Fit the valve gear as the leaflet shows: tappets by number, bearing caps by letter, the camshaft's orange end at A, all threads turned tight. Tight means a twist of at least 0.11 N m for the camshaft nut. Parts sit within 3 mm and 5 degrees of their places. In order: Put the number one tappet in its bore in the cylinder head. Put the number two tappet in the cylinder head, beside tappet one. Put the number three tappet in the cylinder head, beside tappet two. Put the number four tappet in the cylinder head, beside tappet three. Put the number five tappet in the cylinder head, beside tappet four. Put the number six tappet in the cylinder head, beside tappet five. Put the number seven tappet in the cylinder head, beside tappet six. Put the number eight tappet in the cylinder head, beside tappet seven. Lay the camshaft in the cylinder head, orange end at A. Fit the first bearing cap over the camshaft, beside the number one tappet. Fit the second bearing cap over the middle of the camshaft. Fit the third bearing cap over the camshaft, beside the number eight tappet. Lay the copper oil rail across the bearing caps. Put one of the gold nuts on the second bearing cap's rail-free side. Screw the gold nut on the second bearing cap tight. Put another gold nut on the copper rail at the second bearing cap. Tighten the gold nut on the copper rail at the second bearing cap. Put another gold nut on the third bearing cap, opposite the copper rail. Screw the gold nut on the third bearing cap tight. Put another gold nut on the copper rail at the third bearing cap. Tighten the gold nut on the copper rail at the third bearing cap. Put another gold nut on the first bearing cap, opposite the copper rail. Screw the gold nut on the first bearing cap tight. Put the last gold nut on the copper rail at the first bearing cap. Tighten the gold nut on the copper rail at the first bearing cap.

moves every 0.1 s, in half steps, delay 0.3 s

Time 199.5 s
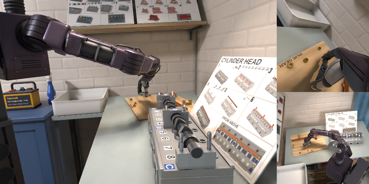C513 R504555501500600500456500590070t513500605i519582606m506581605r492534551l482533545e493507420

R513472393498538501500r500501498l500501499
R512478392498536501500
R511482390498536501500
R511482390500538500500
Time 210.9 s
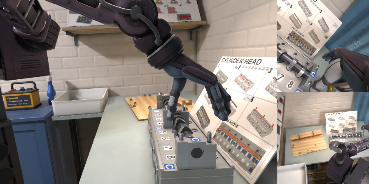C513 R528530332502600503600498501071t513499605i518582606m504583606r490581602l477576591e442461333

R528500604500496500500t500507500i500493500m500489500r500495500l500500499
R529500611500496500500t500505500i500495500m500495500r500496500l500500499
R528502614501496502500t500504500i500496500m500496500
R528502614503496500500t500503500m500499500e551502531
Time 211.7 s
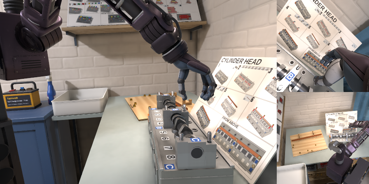C513 R538530370501600503600499506037t513514604i518564605m504565605r490564602l477566591e463446349

R529500611t500499500i500501500
R529498611500496500500
R527500609500496500500
R523502610500496500500
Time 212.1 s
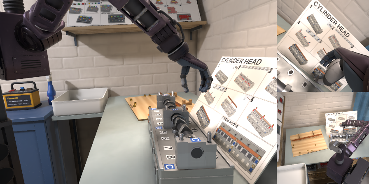C513 R545530393501600504600499509035t513516604i517563605m504563605r490564602l477566591e471454352

R517504613502496499500
R509506612502496499500
R502510612502496499500
R494512613500496500500
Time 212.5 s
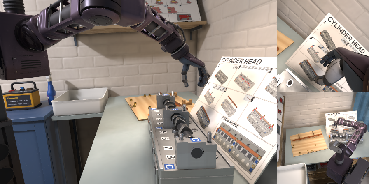C513 R550530415500600504599500511036t513515604i518564605m504563605r490564602l477566591e483471358

R488514615500496500500e529564590
R484514614500494500500e526534585
R485512611e524512583
R485514611502496499500e523502588
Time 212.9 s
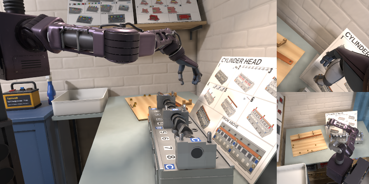C513 R551533438499600504599500514036t513515604i518564605m504563605r490564602l477566591e491494373

R486514612502496499500e518494589
R485514611502496499500e514488589
R485514611502496499500e510482595
R486512609500496500500e500488595
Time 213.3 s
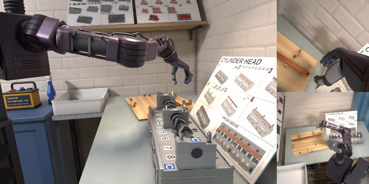C513 R548536462499600504599500517036t513515604i518564605m504563605r490564602l477566591e496499391

R486512609500496500500e491500603
R484520604502496499500e483508599
R485530595502496499500
R488542574502496499500
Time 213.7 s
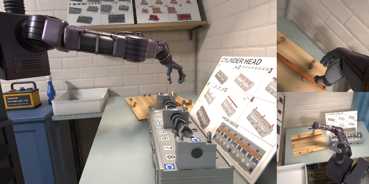C513 R546539485499600504598501520036t513515604i518564605m504563605r490564602l477566591e498496411

R492554553
R494558531
R494554515
R497544505
